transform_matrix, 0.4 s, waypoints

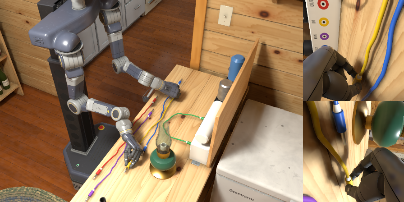R 446 -441 22, -6 -76 -64, 100 -7 0, 1, tips 14 34 124, 16 56 126, 6 43 69, -10 40 61, -21 40 55. L 510 85 20, 13 67 -73, -98 21 1, 1, tips 15 -35 124, 16 -59 125, 7 -43 71, -10 -40 63, -21 -39 56. Base. Camera 842 -1230 1235, -25 69 -68, 94 33 -1
right matrix: 0.046 0.997 -0.058 0.446 0.641 -0.074 -0.764 -0.441 -0.766 -0.002 -0.643 0.022; gripper: 0.001; thumb: 0.014 0.034 0.124; index: 0.016 0.056 0.126; middle: 0.006 0.043 0.069; ring: -0.010 0.040 0.061; little: -0.021 0.040 0.055
left matrix: -0.159 -0.978 0.132 0.510 -0.716 0.206 0.667 0.085 -0.679 0.012 -0.734 0.020; gripper: 0.001; thumb: 0.015 -0.035 0.124; index: 0.016 -0.059 0.125; middle: 0.007 -0.043 0.071; ring: -0.010 -0.040 0.063; little: -0.021 -0.039 0.056
base: 0.000 0.000 0.000

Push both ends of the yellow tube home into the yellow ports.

right matrix: -0.136 0.984 0.113 0.470 0.625 0.173 -0.761 -0.390 -0.769 -0.033 -0.638 0.072; gripper: 0.000; thumb: 0.017 0.052 0.118; index: 0.019 0.039 0.118; middle: 0.007 0.044 0.065; ring: -0.010 0.041 0.057; little: -0.021 0.041 0.052
left matrix: -0.353 -0.920 0.174 0.557 -0.576 0.360 0.734 0.102 -0.737 0.158 -0.657 0.070; thumb: 0.015 -0.041 0.123; index: 0.016 -0.052 0.123; middle: 0.007 -0.044 0.066; ring: -0.010 -0.040 0.059; little: -0.021 -0.039 0.053
base: 0.001 0.000 0.001
